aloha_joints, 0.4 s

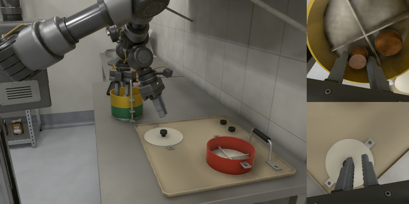R joints 120 23 -127 126 -72 -7 48, 497 -265 123, 30 -26 -92, -66 -75 -1, 16. L joints 106 8 -106 109 -64 16 58, 427 19 100, -12 -12 -98, 72 -70 0, 35. Torso joints 726. Base. Camera 133 -1055 484, 36 87 -35, 92 -38 0
[1.842, 0.141, -1.847, 1.900, -1.112, 0.274, 1.011, 0.32, 2.095, 0.401, -2.218, 2.197, -1.256, -0.122, 0.832, 0.14, 0.726, 0.000, 0.000, 0.000]

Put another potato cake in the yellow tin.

[1.833, 0.140, -1.851, 1.899, -1.110, 0.266, 1.008, 0.44, 2.095, 0.401, -2.218, 2.196, -1.256, -0.122, 0.831, 0.14, 0.726, 0.000, 0.000, 0.000]
